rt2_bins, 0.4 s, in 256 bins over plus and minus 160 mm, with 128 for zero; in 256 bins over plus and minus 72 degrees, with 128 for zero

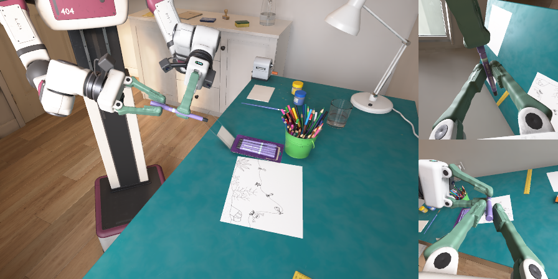R 548 129 312, 39 87 -30, 70 -49 -52, 11. L 567 184 298, 71 -51 -49, -57 -2 -82, 8. Camera 1113 58 632, -76 26 -60, 33 95 0

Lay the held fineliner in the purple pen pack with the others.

0 132 138 125 128 128 128 255 128 128 128 128 128 128 255
